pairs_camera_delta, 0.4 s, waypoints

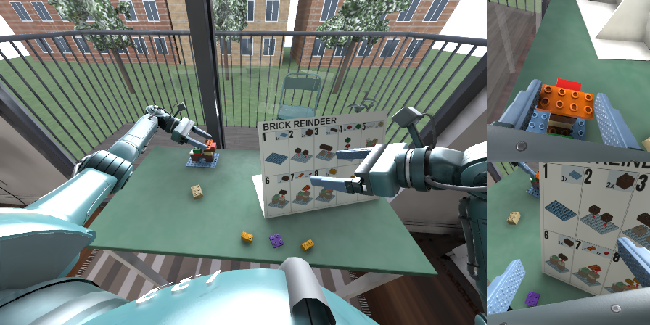R 199 10 373, -54 0 84, 73 -49 47, 110. L -154 -85 665, 87 42 27, -9 66 -75, 63. Base. Camera 483, 0 -75 -67

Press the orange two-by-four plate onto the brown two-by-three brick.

R: position x=+0 y=+0 z=+0 | L: position x=-2 y=+2 z=+0 rotation rx=+0.0 ry=-0.9 rz=-0.4 grip=-9 | base forward=+0 left=+0 turn_left=+0.0
